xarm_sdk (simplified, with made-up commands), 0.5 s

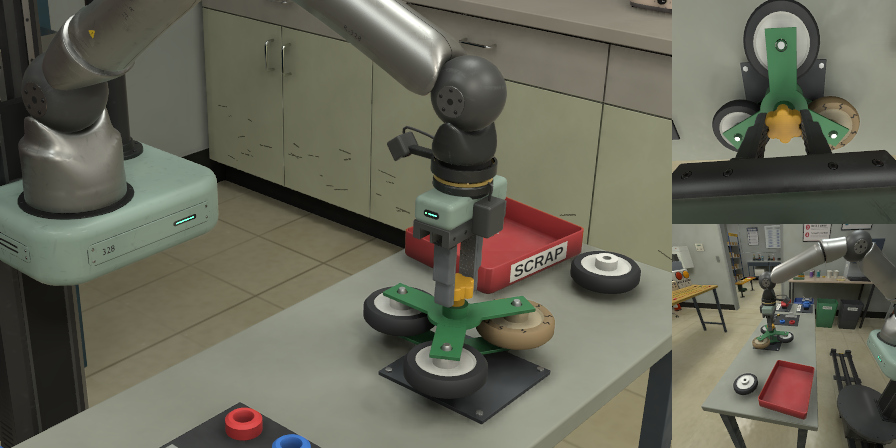R 674 62 106, 0 -1 -100, -5 100 -1, 36. Camera 1283 -805 662, -61 67 -42, 74 67 0
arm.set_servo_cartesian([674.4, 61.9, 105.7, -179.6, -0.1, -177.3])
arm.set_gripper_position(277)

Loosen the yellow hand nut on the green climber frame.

arm.set_servo_cartesian([675.0, 59.8, 105.6, -180.1, -0.1, -114.2])
arm.set_gripper_position(201)
